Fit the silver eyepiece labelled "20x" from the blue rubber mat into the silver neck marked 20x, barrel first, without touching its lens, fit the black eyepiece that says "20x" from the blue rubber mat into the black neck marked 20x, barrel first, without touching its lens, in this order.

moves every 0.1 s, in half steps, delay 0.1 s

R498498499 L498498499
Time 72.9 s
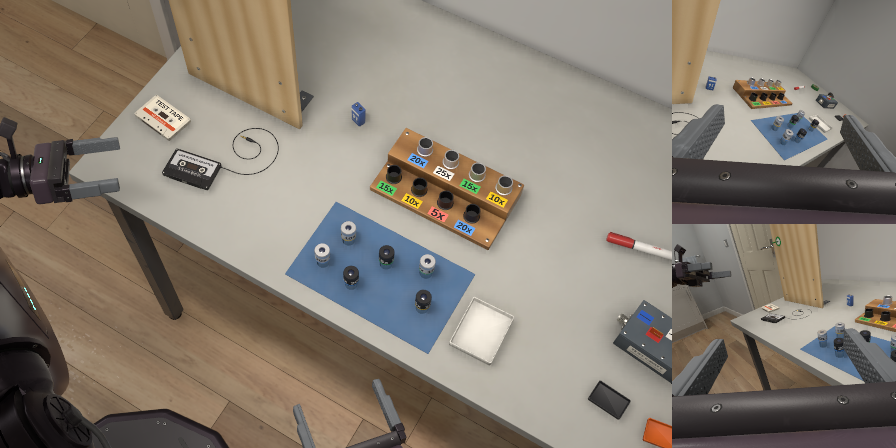C561 R491800347466507594594511533110e472725254 L404792442598507518519462409110e308717434

B503499500
B511495500
B522490500
B532485500
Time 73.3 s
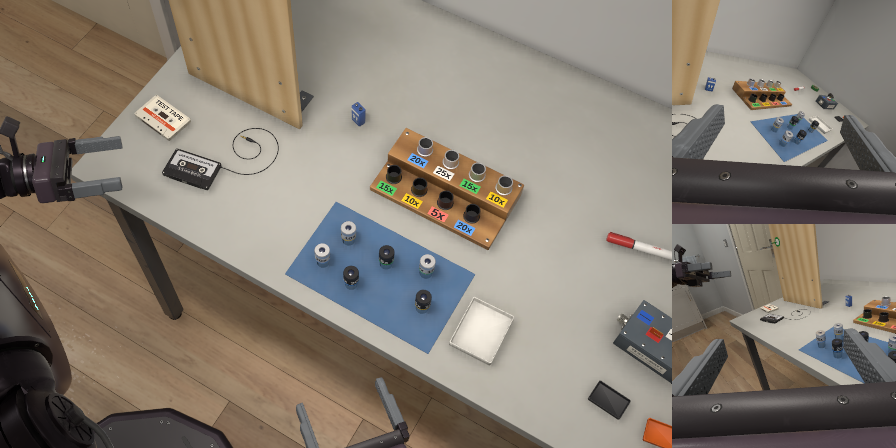C561 R495799348466507594594510533110e477725255 L408792443598507518519462409110e314717435

B541482500
B547479501
B550478501
B550478500
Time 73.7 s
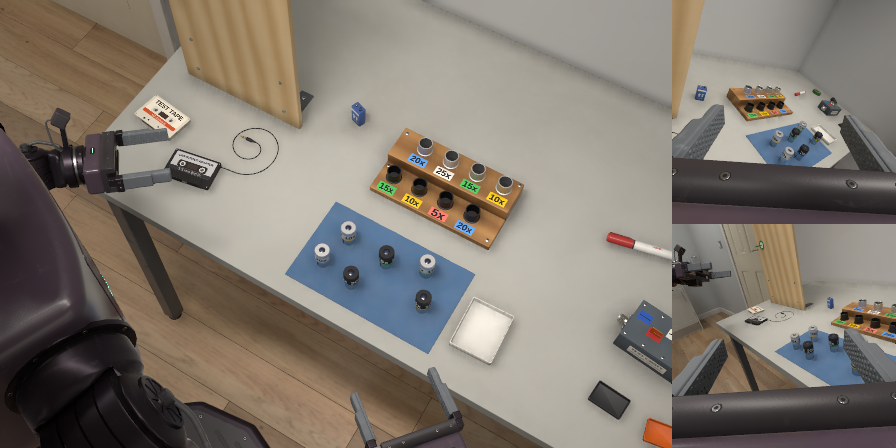C561 R518800352466507594594511533110e499725259 L431792448598507518519462409110e335717439

B549478500
B545480501
B538483501
B530487500
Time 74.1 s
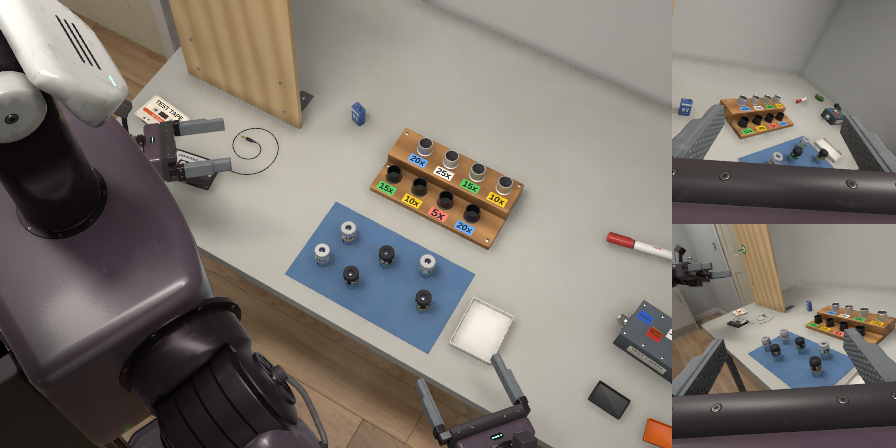C561 R540800356466507594594511533110e520725263 L452792452598507518520462409110e356717443

B521491500
B510495500
hold
hold
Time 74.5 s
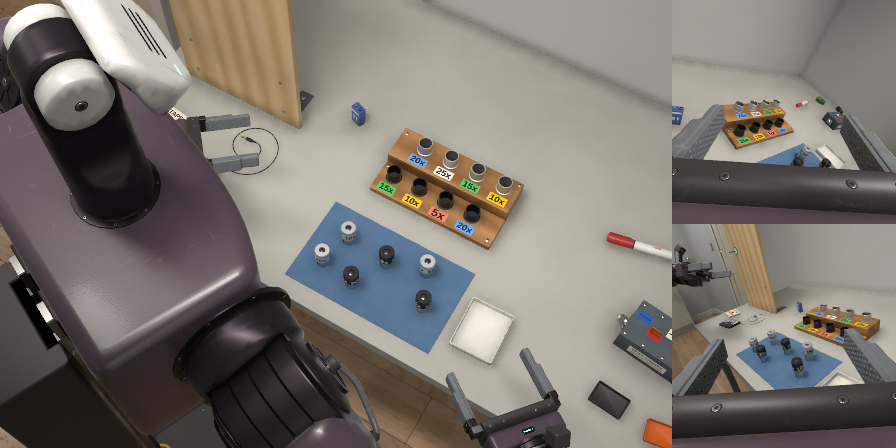C561 R546800357466507594594511533110e526725264 L458792453598507518519462409110e362716445

R496498500 L496500500
hold
hold
hold
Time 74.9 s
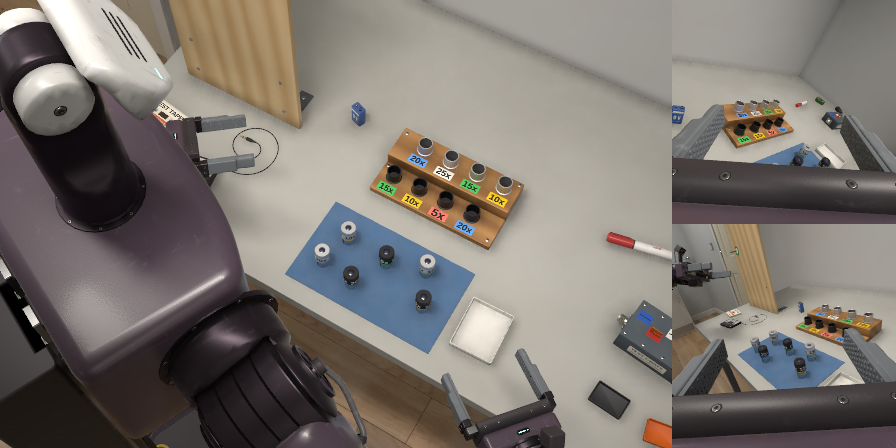C561 R545800357466507594594511533110e526725265 L458792453598507518519462409110e362717445

hold
hold
hold
hold
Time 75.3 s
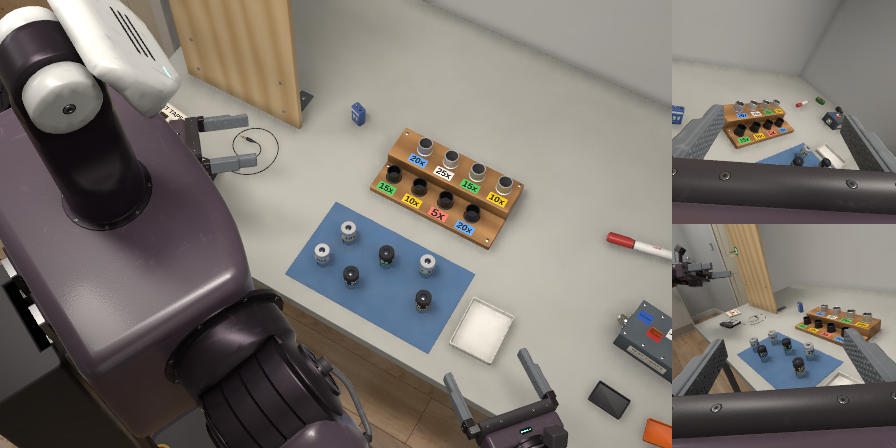C561 R545800357466507594594511533110e526725264 L458792453598507518519462409110e362717445

R500506500 L500506500
R500518500e501520503 L500518500e500520500
R498534499e500536500 L498534499e500536500
R498546499e501546503 L498546499e501546498
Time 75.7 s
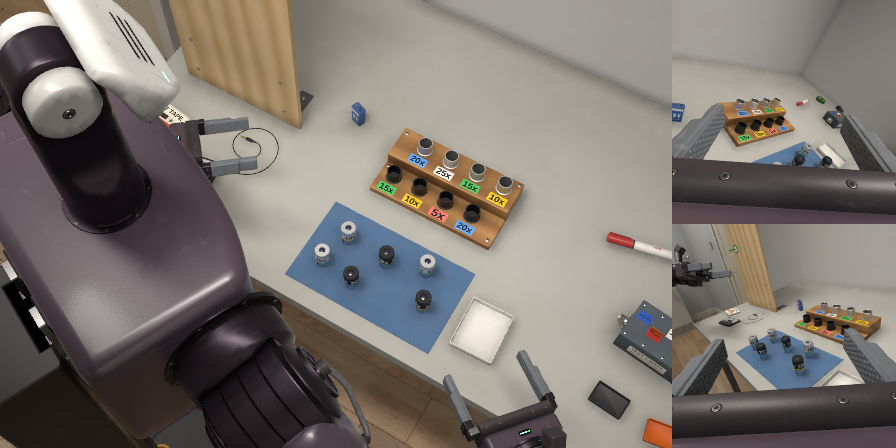C561 R545805357466507594594511533110e526729265 L458797453598507518519462409110e362721444

R498548499e500548507 L498550499e500550496
R497544501e500544504 L498544499e501546498
R498538499e500540500 L498536499e501538503
R498536499e500540500 L498536499e501538503
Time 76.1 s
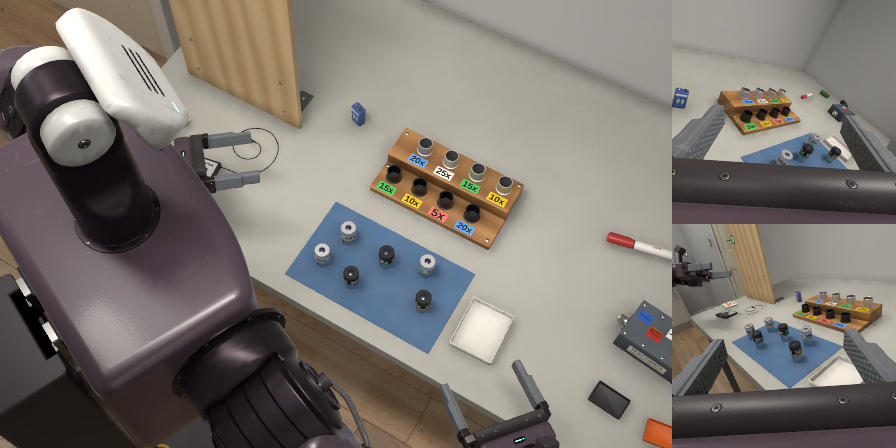C561 R545815358466507594594511533110e526739266 L458807453598507518519462409110e362731444

R498534499e501536498 L498534499e499536502
R498524499e501530494 L498524499e499526506
hold
hold
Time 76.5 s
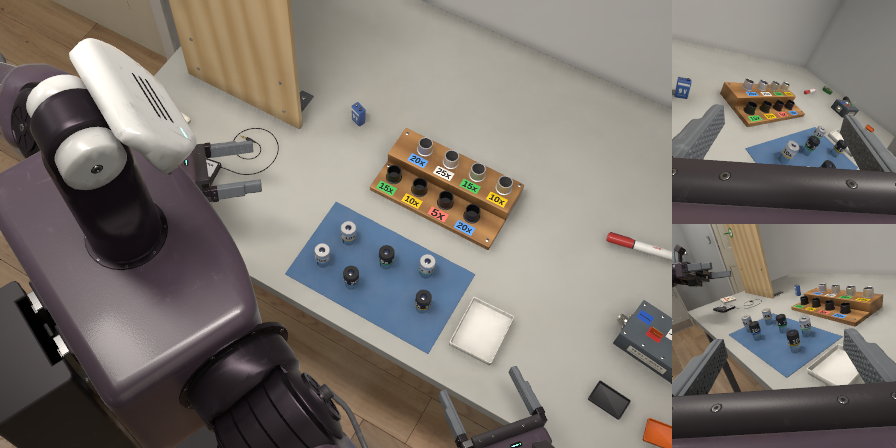C561 R545820358466507594594511533110e526745264 L458812453598507518519462409110e362737445

hold
hold
hold
L504504493502500504460
L511508486505498508460
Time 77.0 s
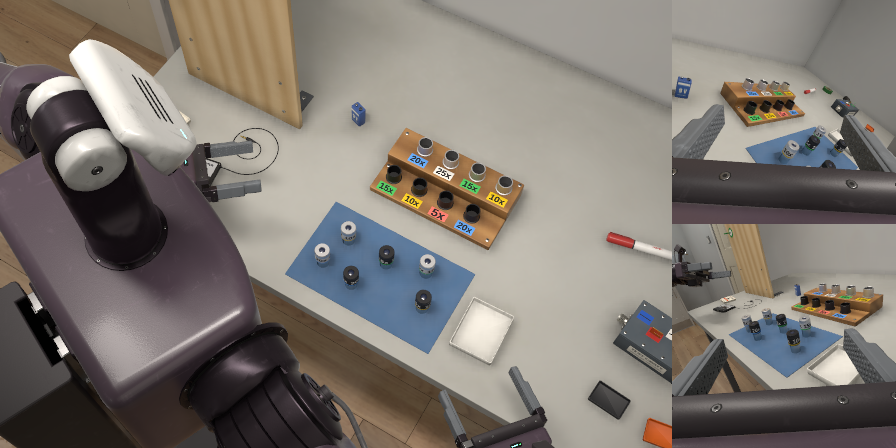C561 R545820357466507594594511533110e526745265 L458813453598508518520463409110e362737445

L522514471505498515460
L531520460508498521500
L536524452512496526500
L540528445513496529460
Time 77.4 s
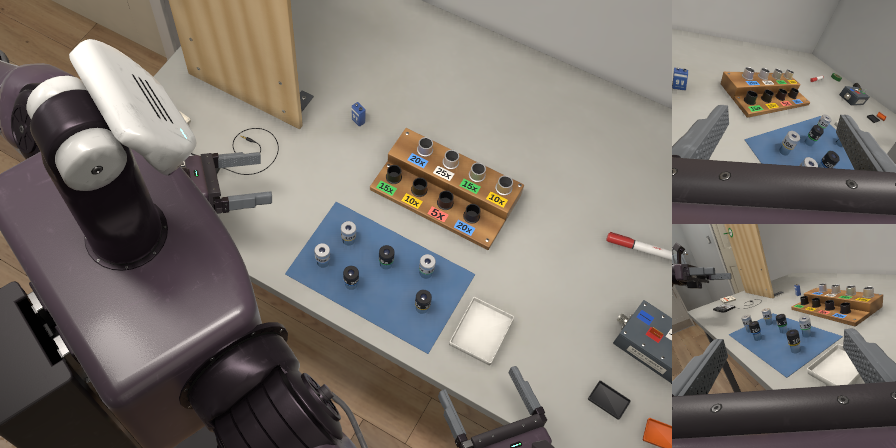C561 R545820358466507594594511533110e526745265 L464816446596519521526471408088e363738445

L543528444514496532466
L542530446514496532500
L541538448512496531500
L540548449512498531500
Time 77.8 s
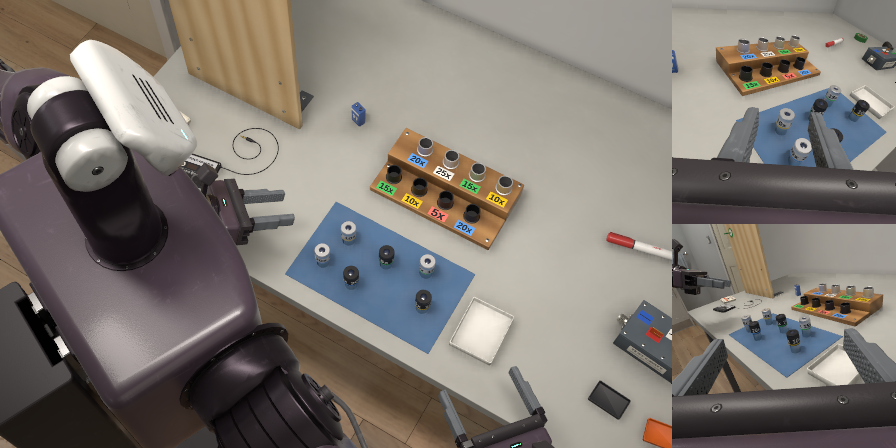C561 R545820357466507594594511533110e526745265 L473823434588538527534488407046e365747439

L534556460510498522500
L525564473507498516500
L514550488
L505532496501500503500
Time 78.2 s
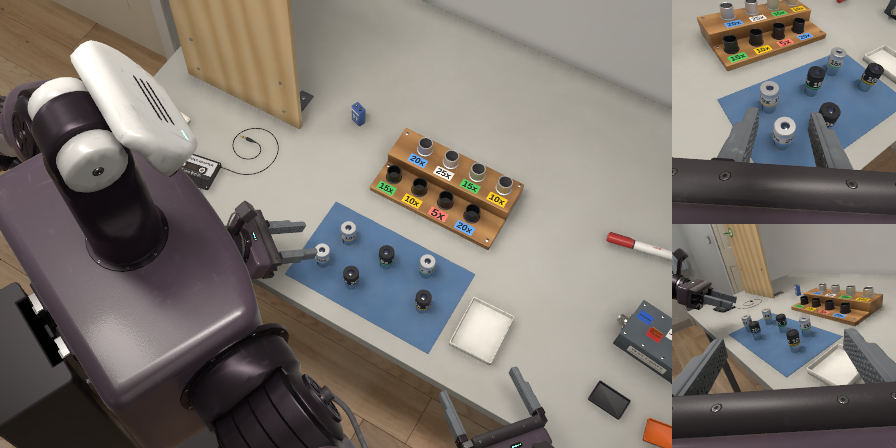C561 R545820357466507594594511533110e526745265 L481836426581549532537500407046e370759430

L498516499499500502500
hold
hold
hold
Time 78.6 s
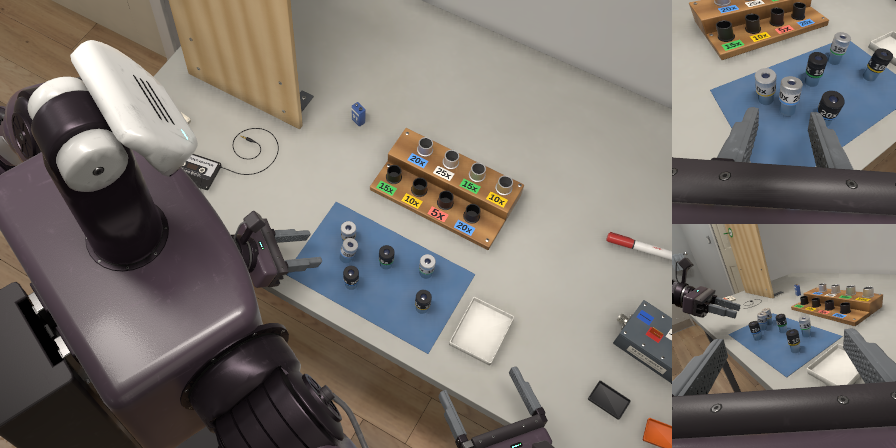C561 R545820357466507594594511533110e526745265 L481839426581550532537500407046e371760430

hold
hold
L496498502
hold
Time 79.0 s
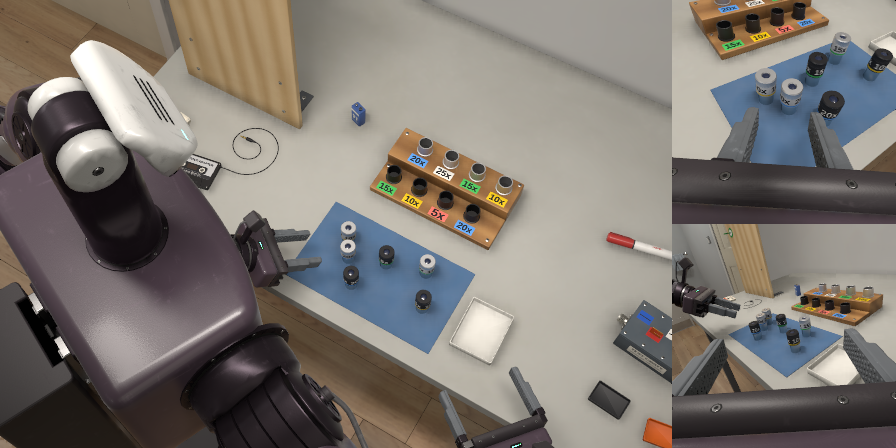C561 R545820357466507594594511533110e526745265 L481839426581550532537500407046e371759430

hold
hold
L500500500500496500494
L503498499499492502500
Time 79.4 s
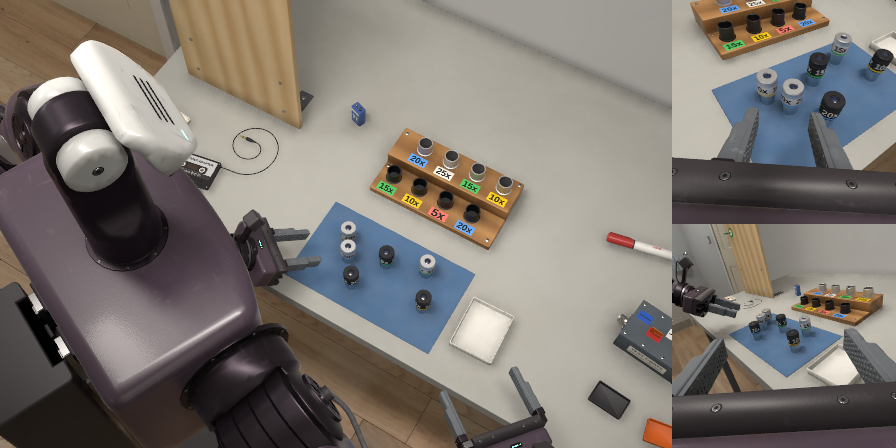C561 R545820357466507594594511533110e526745265 L481839426580550533538500407046e371760429

L507498500495486504500
L513496501494480506500
L518494501493476508500
L519494500492472509500
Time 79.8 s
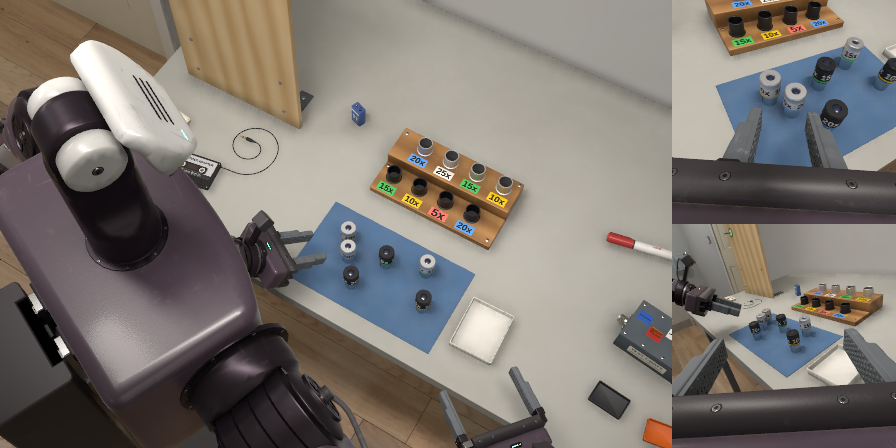C561 R545820357466507594594511533110e526745265 L484838426573555541550498414040e373764424

L518494501492470509500
L518494501492470509500
L519496500492470509500
L519496500493470508500
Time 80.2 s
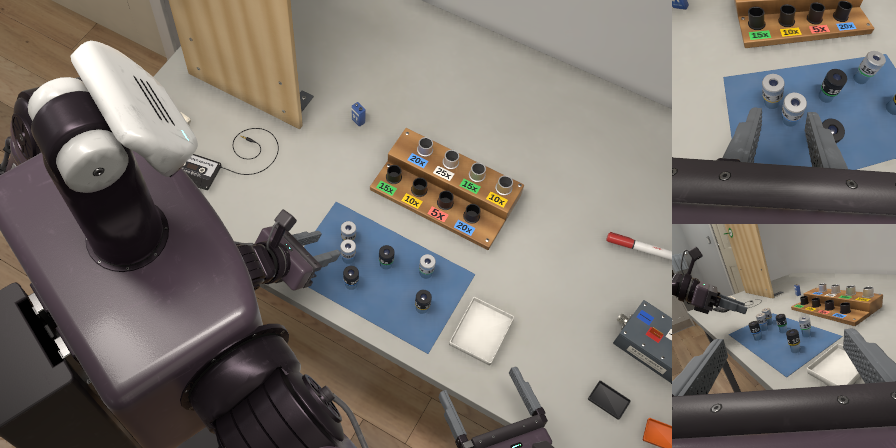C561 R545820357466507594594511533110e526745265 L489837426558563552569498427040e380772413

L516496500492470509500
L514494499492472509500
L514494499493474508500
L513496498494476506500
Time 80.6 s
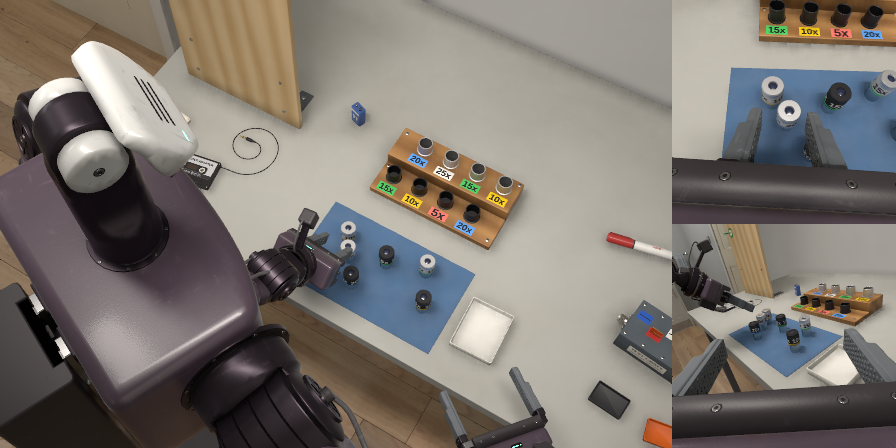C561 R546820357466507594594511533110e526745265 L493837426541569559583499444040e392778402

L508496498495484504500
L504496498498490503500
L500498500
hold
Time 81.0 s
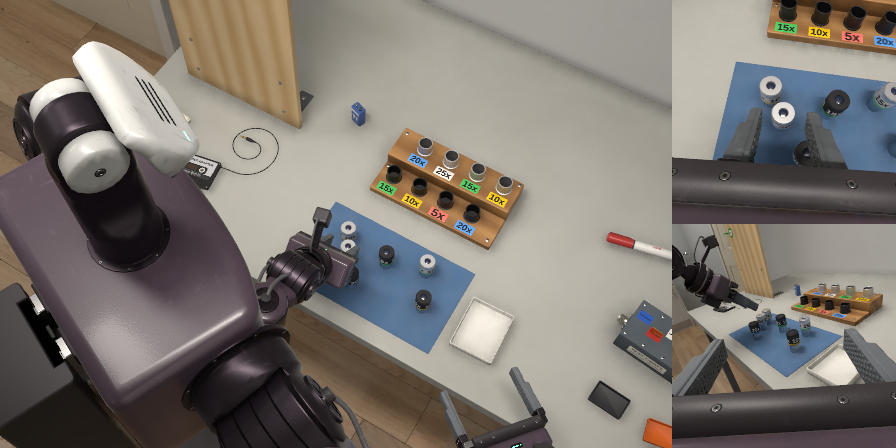C561 R546820357466507594594511533110e526745265 L494836425534571561587500452040e398779397

hold
hold
L500506504
L502514508497500501500
L503526514
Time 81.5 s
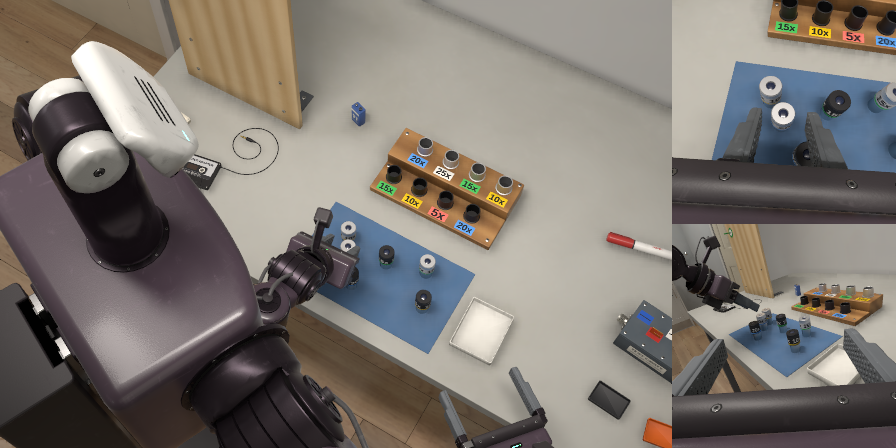C561 R545820357466507594594511533110e526745265 L495838426534572561587500452040e398779398

L506534517
L507534516
L506530513
L504524509
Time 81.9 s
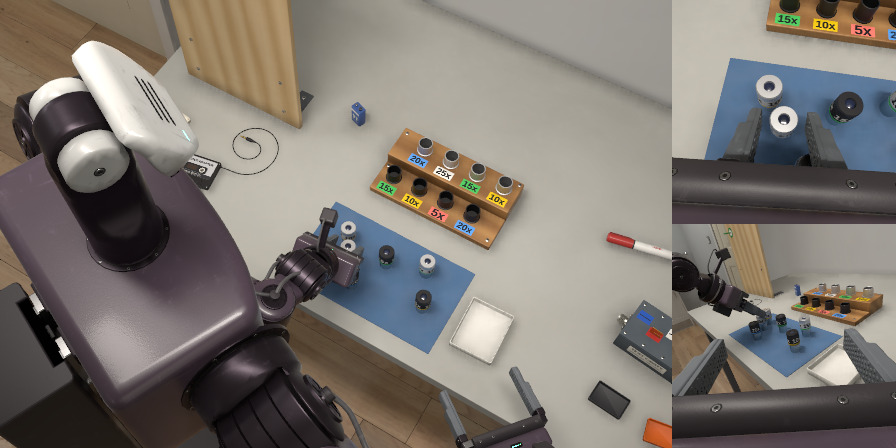C561 R546820357466507594594511533110e526745265 L497845430533572561588500452040e400780399

L502516508
L500508504
hold
L497498501
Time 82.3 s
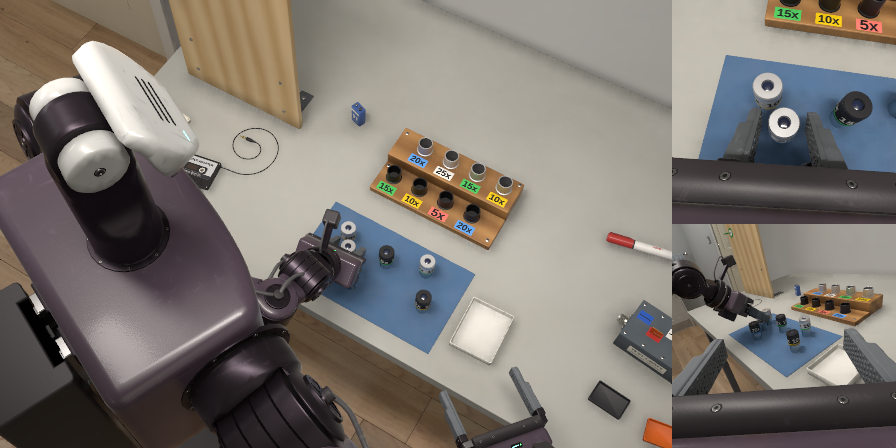C561 R545820357466507594594511533110e526745265 L497848431533572560587500452040e401780399

L497498501500500500460
hold
hold
hold
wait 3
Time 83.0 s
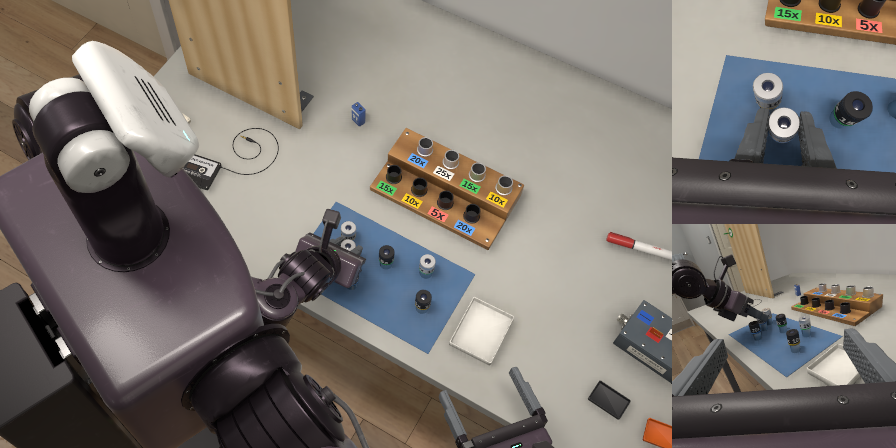C561 R546820357466507594594511533110e526745265 L497848431533572560587500452027e401780399

hold
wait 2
L497486501
L497470501
L499448502e499500525
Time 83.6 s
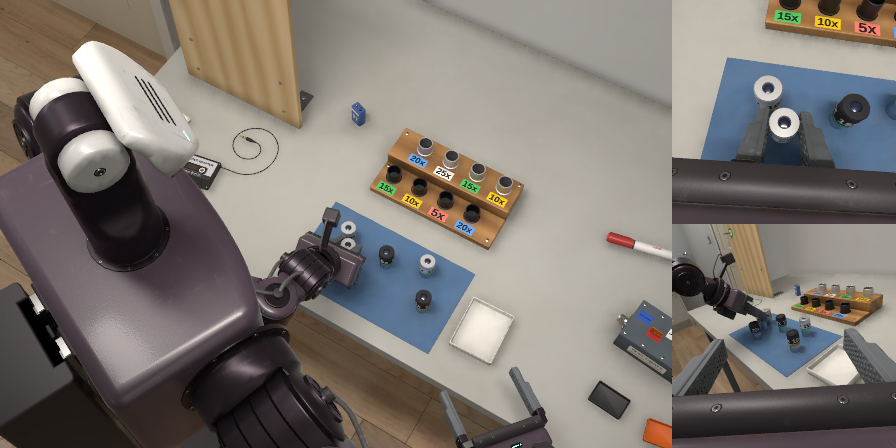C561 R546820357466507594594511533110e526745265 L497844431534572560587500451027e400780400

L503430507e503500534
L517428526499504502500
L533438550497508501500e519500546
L548462568497512501500e521494578
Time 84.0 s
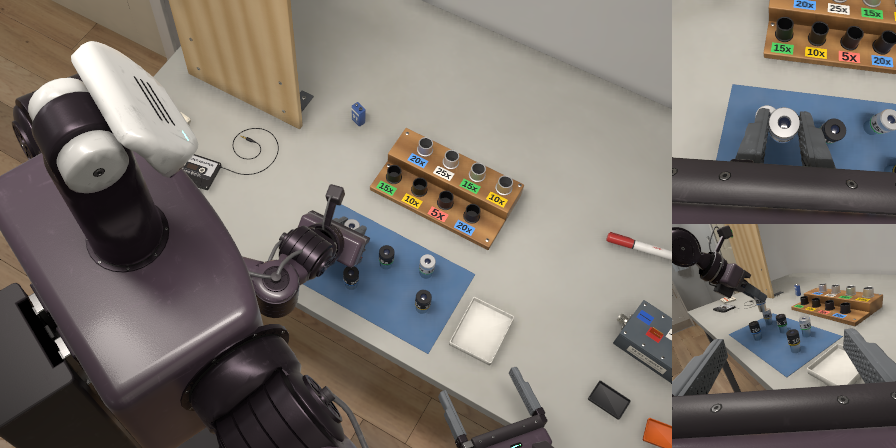C561 R545820357466507594594511533110e526745265 L501830436535573559586500449027e402780408

L556484578496514502500e522486592
L557496583496514502500e517480580
L557496583496514502500e515484556
L554496581496514502500e522494522
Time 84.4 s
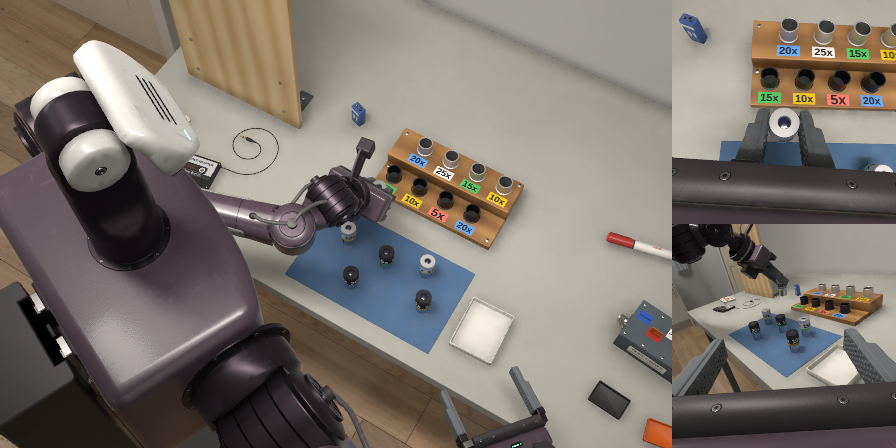C561 R546820358466507594594511533110e526745264 L515828454539575553580501440027e407776425

L555494580495514501500e533504496
L556496578495514501500e548506489
L554498577495514501500e559502496
L550498572495514501500e559494510
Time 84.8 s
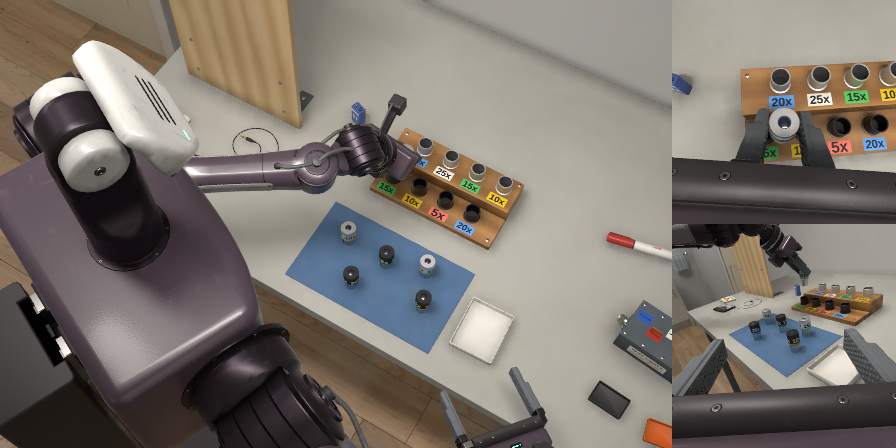C561 R546820357466507594594511533110e526745264 L528827472542578547574501433027e417777425

L543500561497512501500e555486526
L531508546497508501500e544484524
L520514533497506501500
L510514515
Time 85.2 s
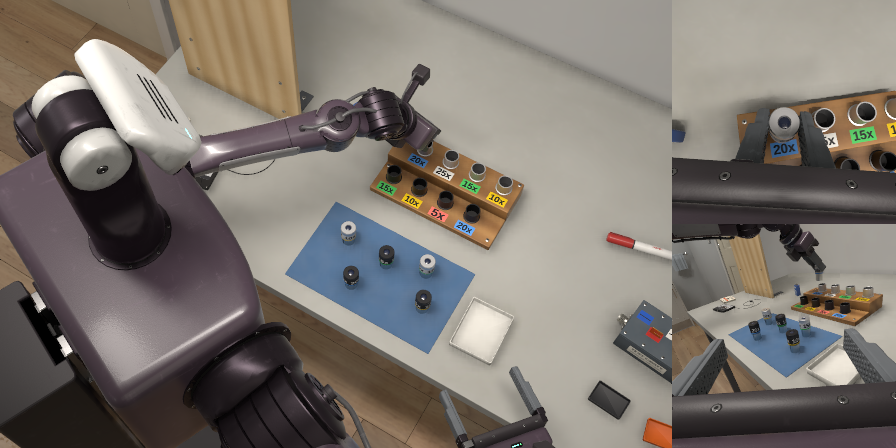C561 R546820357466507594594511533110e526745264 L535829483544579542569500428027e426774430

L501510503
L497506498
hold
L497500501
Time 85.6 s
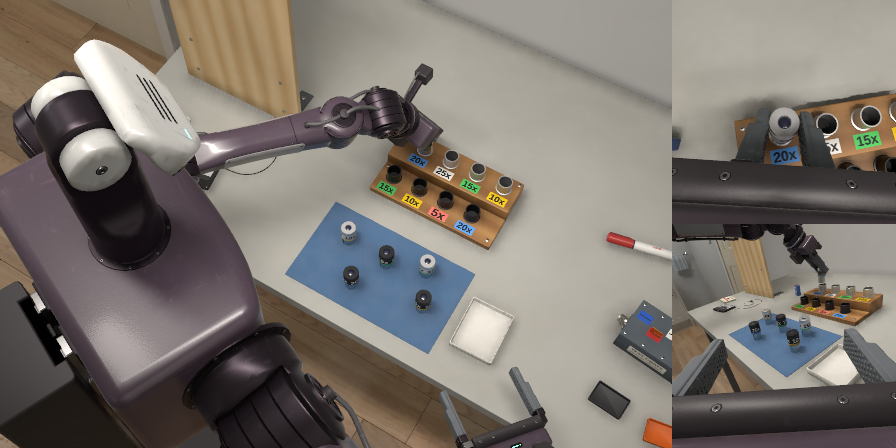C561 R545820357466507594594511533110e526745264 L536831483544579542569500427027e427774430

hold
hold
L497502501
L497506501
L497506501
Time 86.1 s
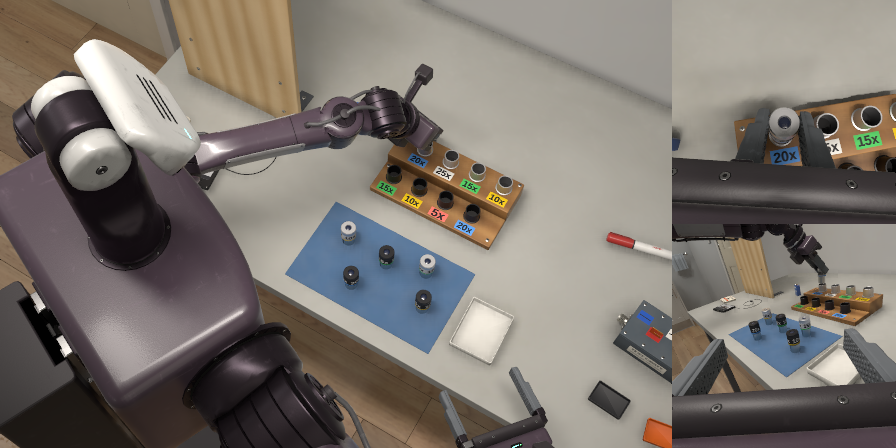C561 R546820357466507594594511533110e526745264 L536831484544579542569500427027e427774430

L498504499501500498500
L498502499502500497500
L496502500505500496500
L496502500507500492500
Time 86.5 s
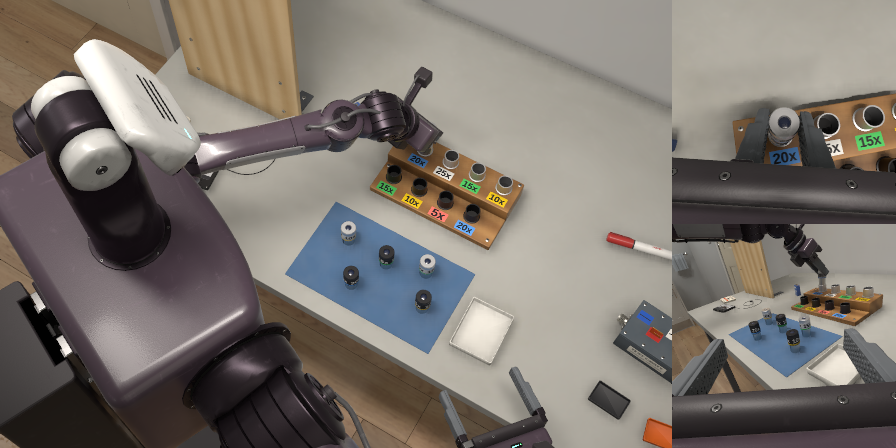C561 R546820357466507594594511533110e526745264 L536833484545578543569500427027e426774430

L496502500508500491500
L496500500507500492500
L496500500506500494500
L496502500
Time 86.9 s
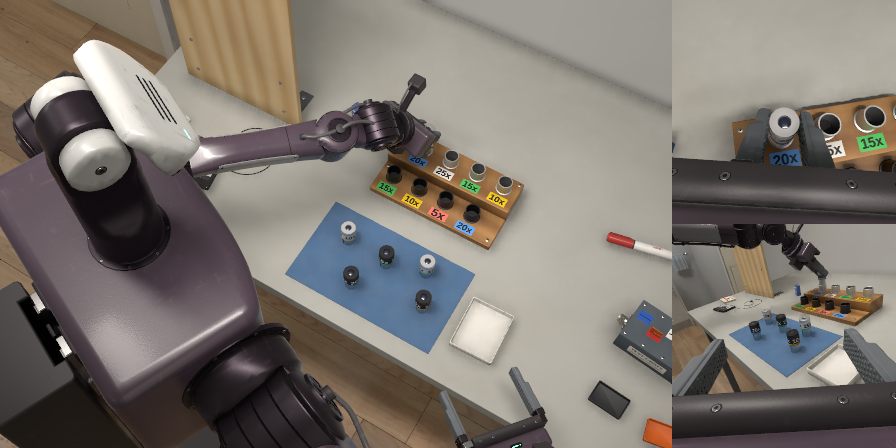C561 R545820357466507594594511533110e526745264 L536833483550573547569500427027e424774430

hold
hold
hold
L497504501
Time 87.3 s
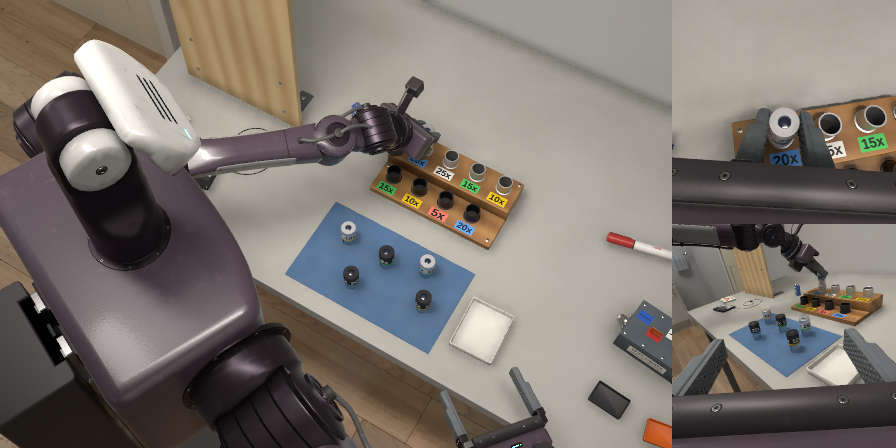C561 R546820357466507594594511533110e526745264 L536834483550572547569500427027e423774430

L497512501
L497516501
L497516501
L497512501
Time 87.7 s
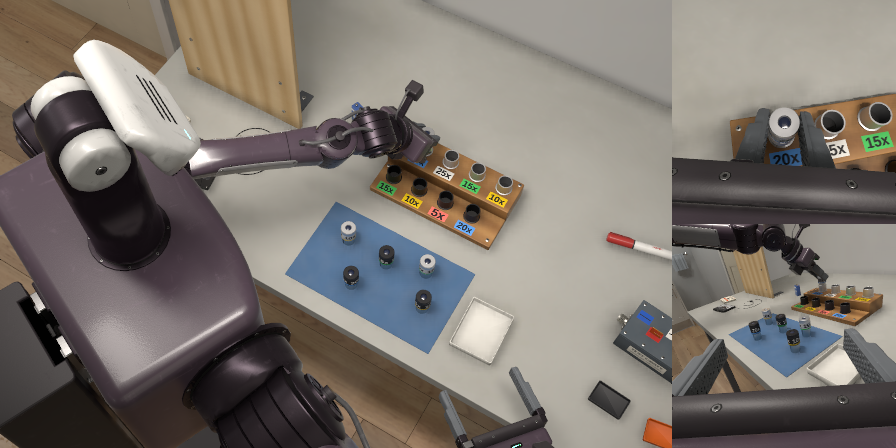C561 R546820357466507594594511533110e526745264 L536837483550572547569500427027e424774429

L497508501
L497506501
hold
hold
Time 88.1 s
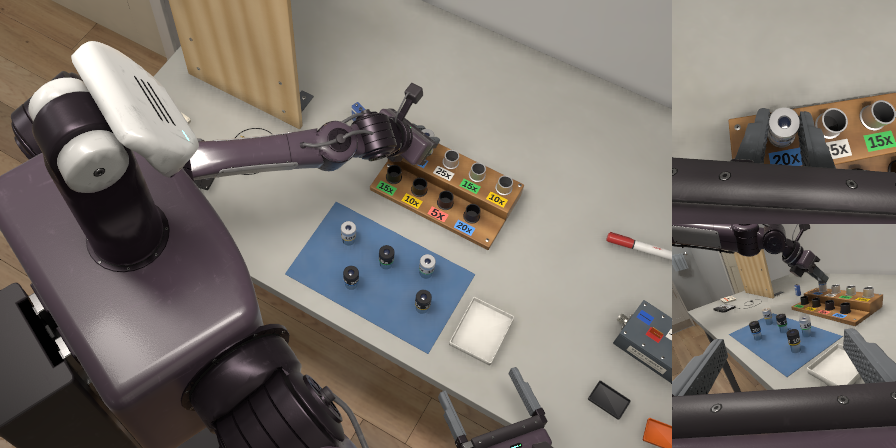C561 R545820357466507594594511533110e526745264 L536838483550572548569500428027e425774429

L497504501500500500520
L497502501
L497500501
hold
hold
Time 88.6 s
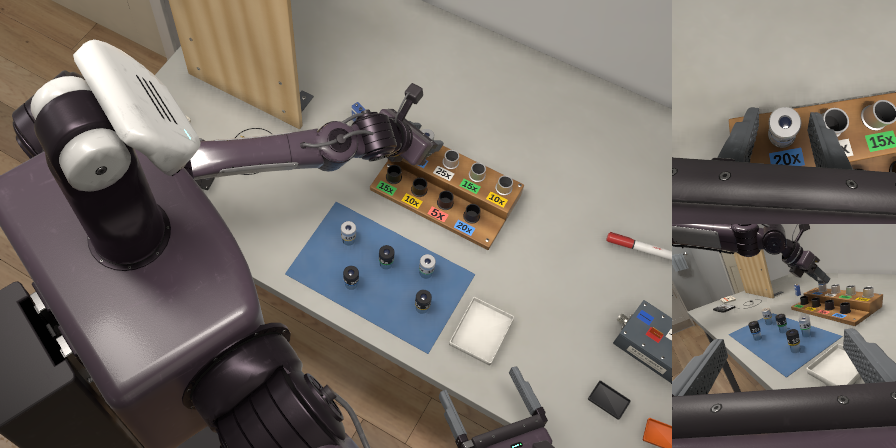C561 R546820358466507594594511533110e526745264 L536838483550572548569500428047e425774429

hold
hold
hold
hold
L493488496
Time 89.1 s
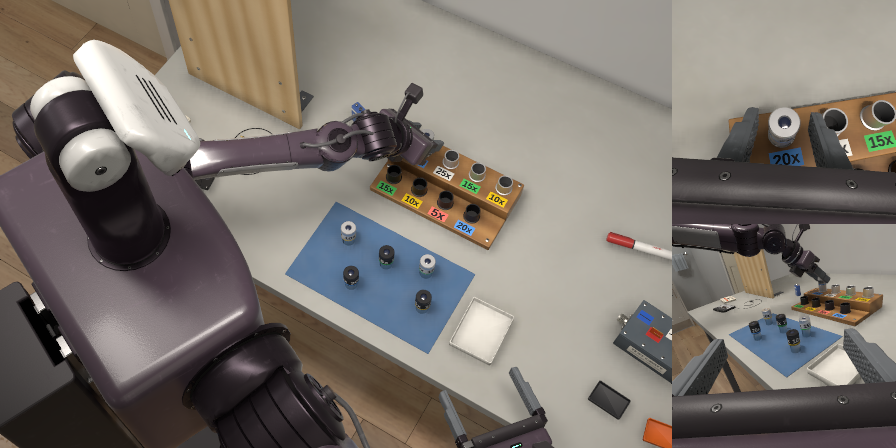C561 R546820357466507594594511533110e526745264 L536838483550572548569500428047e425774429

L489474491
L480456483e474506493
L472442474498502499500e460508492
L462446459500506496500e444506492
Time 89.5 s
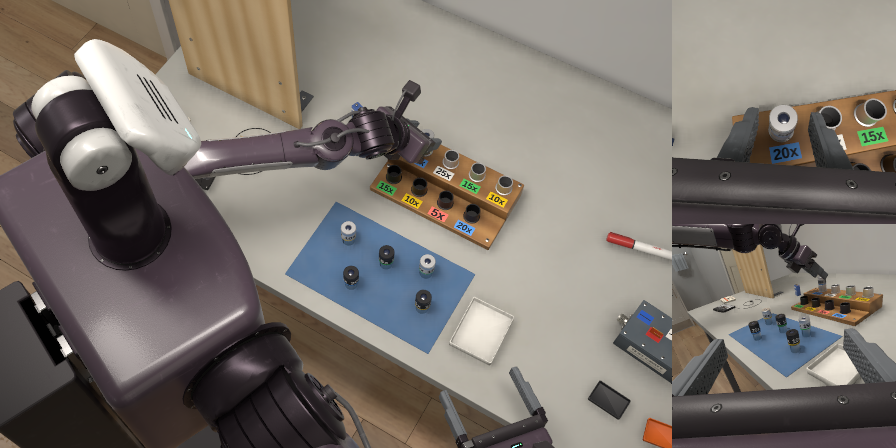C561 R546820357466507594594511533110e526745264 L533831480551572548569500427047e417775428

L455464443503512495500e432502489
L450488428504516493500e423498489
L449506418505520491500e420494489
L446516414506522490500e421488488
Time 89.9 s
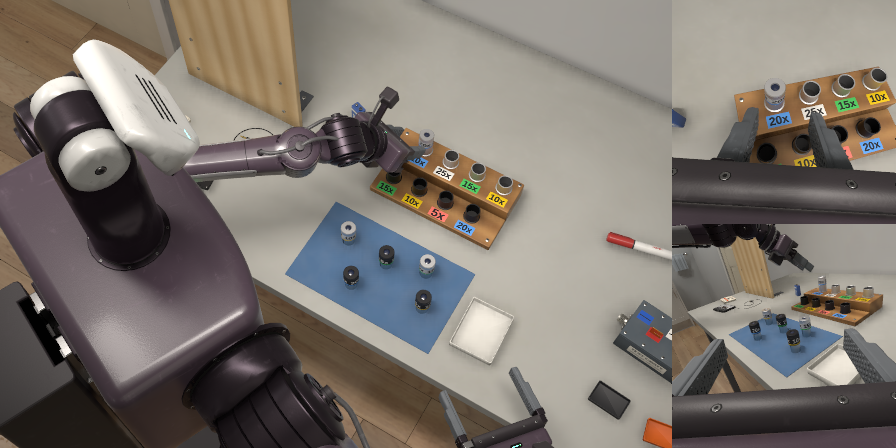C561 R545820357466507594594511533110e526745264 L523825466558569544561499421047e400775426

L446516414504522489500e425482490
L446516414504522489500e431480491
L448516413506522490500e437478492
L448516413506522490500e442476491
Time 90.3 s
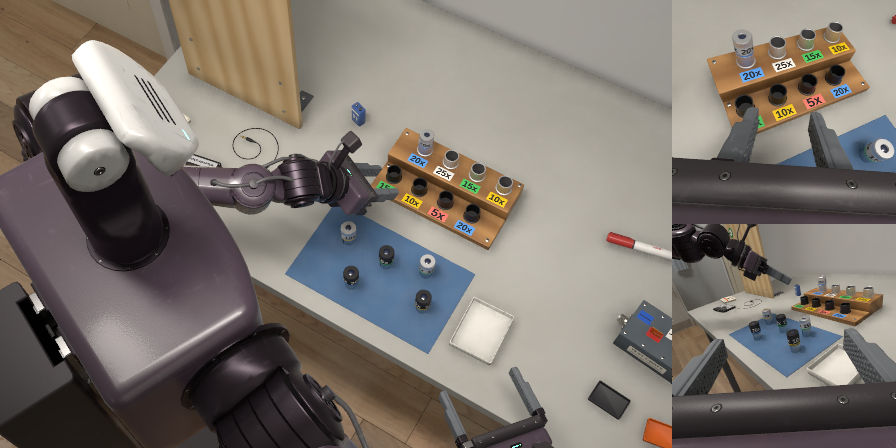C561 R545820357466507594594511533110e526745264 L511828447570562535547498412047e384770424

L446514414504524489500e447474491
L445516413504522489500
L446518414506522490500
L452522420505520491500
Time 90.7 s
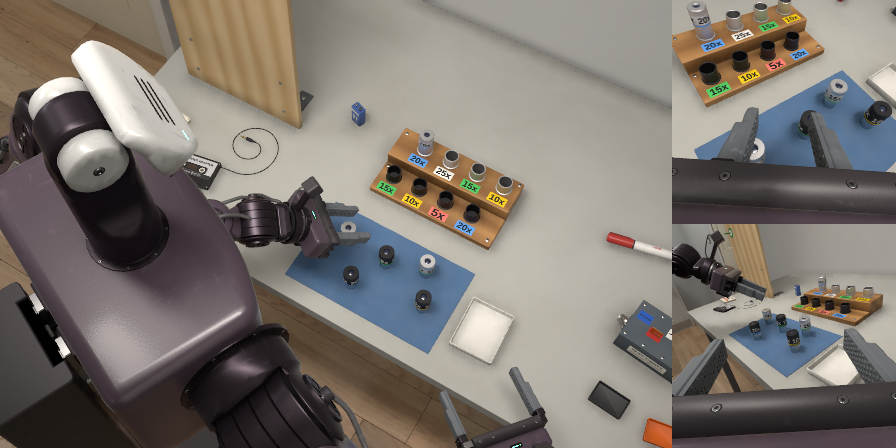C561 R545820357466507594594511533110e526745265 L500832428580555525531498405047e373765422

L463526433502516492500
L478528459501512494500
L492526481
hold
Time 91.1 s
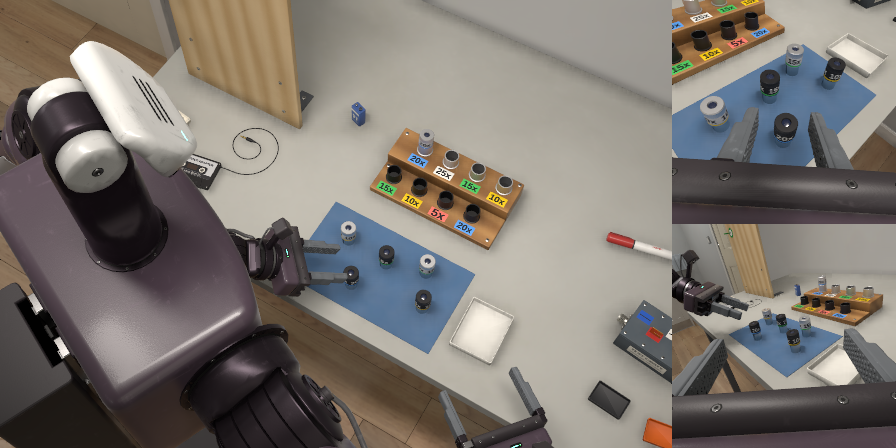C561 R545820357466507594594511533110e526745265 L493838416585550517520499402047e371764420

L498504499
hold
hold
L505510503
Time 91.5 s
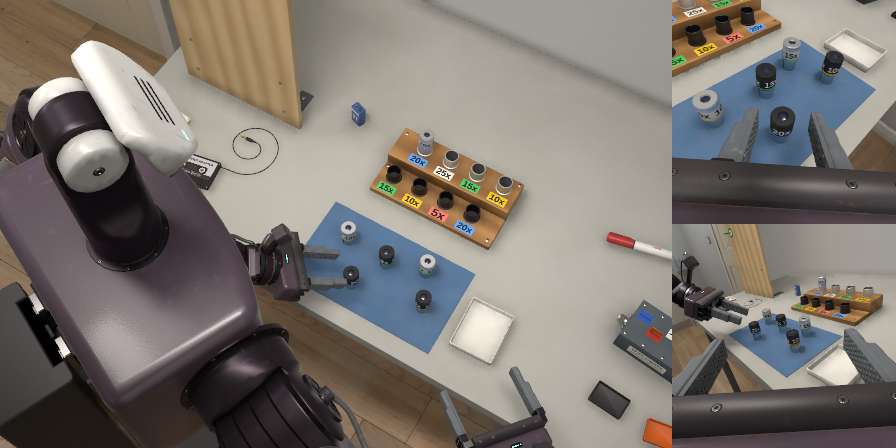C561 R545820357466507594594511533110e526745265 L493839415585550517520499402047e372765420

L514522504
L522530506502500501500
L525536505
L521532503
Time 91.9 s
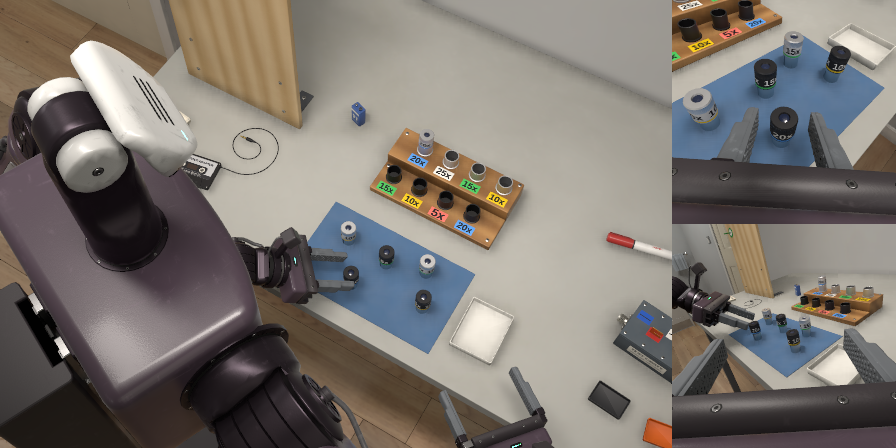C561 R546820357466507594594511533110e526745265 L498845416585550517520500402047e377769418

L514522504
L505510503
hold
hold
